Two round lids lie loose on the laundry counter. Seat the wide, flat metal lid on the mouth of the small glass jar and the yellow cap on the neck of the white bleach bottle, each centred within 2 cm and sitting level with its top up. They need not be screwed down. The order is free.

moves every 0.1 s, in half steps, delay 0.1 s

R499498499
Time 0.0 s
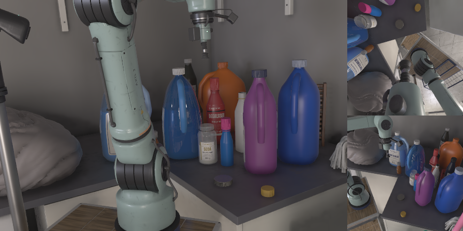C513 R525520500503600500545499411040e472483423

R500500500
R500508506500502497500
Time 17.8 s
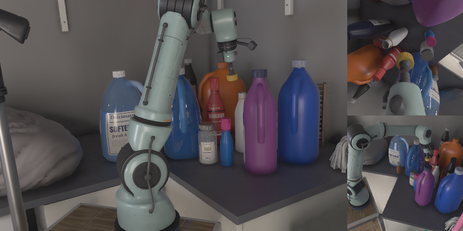C513 R557541569512597519468522408000e509484471

R553512581478500515500e600588613
R540520560481500512500e567578593
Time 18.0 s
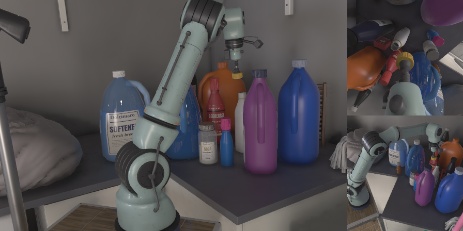C513 R563542579507599510467512406000e523493483

R525526538486500509500
R511520518492500506500
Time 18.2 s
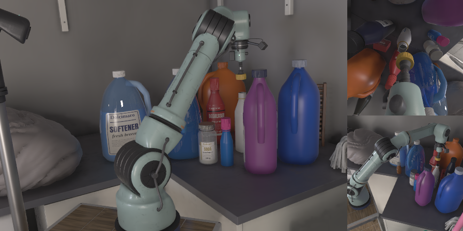C513 R567545585502600503466504406000e531502494

R502514504
R499506499
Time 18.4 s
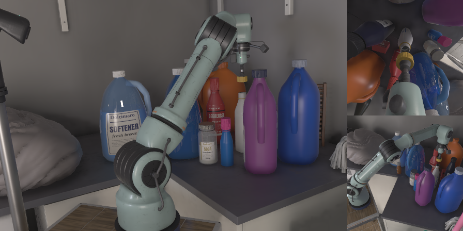C513 R569547587500600501466501406000e533506498

hold
hold
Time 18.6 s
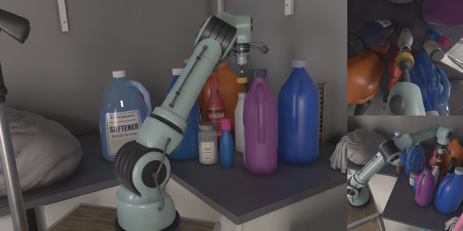C513 R569548587500600501466501406000e533507499

hold
R497516497499500501500
R499532499
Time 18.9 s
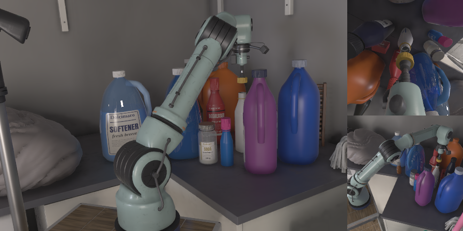C513 R568548587500600501466501406000e533507499

R497536500
R496532499
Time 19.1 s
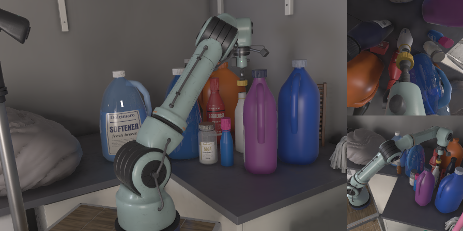C513 R569552587499600500466500406000e534507499

R499522499
R500514497
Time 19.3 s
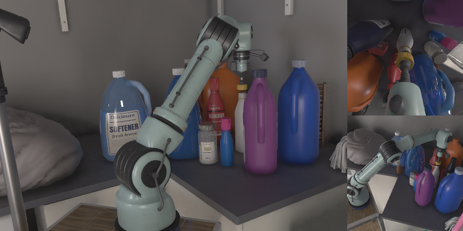C513 R568556587499600500466500406000e535507498

R499510499
R499510499
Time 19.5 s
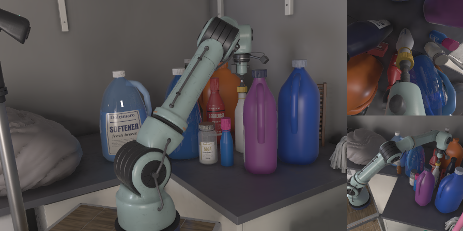C513 R568558587499600500466500406000e535507498

R499514499
R499518499499500499530
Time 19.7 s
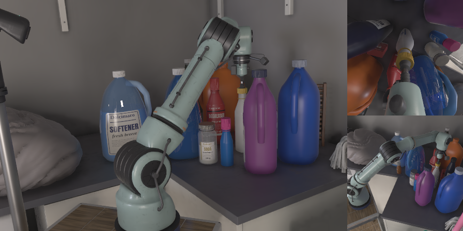C513 R568559587499600500466500406000e535507498

R499514499
R499506499
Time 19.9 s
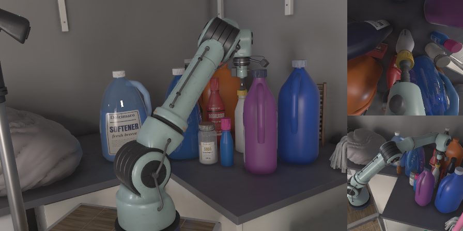C513 R568561587500600500466499406000e535508498

R499502499
hold
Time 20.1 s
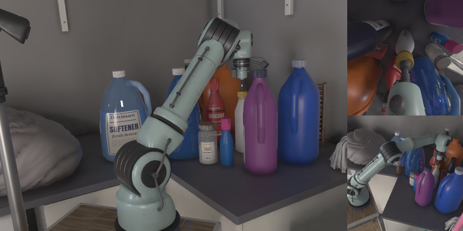C513 R568562587500600499466499406040e535508498

R497498497
hold
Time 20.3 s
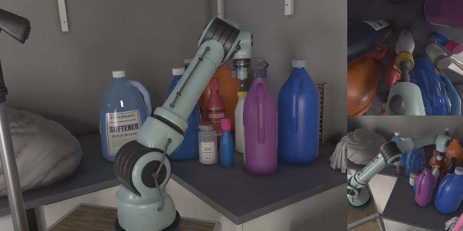C513 R568562587500600499466499406040e536508498

hold
hold
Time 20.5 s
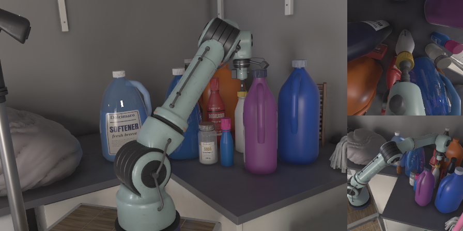C513 R568562587500600499466499406040e536508498

R499490499
R497480497
